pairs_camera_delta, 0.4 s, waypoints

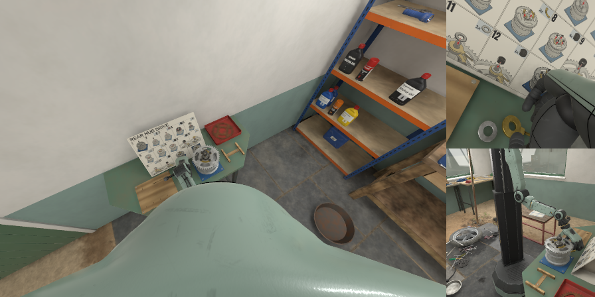R -267 145 1055, 1 53 85, -31 -81 51, 25, tips 22 26 128, 22 87 131, 8 52 90, -13 49 79. Base. Head -3 58. Camera 992, 0 -53 -85

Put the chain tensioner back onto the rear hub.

position x=-2 y=+12 z=+16 rotation rx=+0.0 ry=-0.4 rz=+0.3 grip=+1 thumb thumb_x=+0 thumb_y=+0 thumb_z=+0 middle middle_x=+0 middle_y=+0 middle_z=+0 ring ring_x=+0 ring_y=+0 ring_z=+0 | base forward=+0 left=+0 turn_left=+0.0
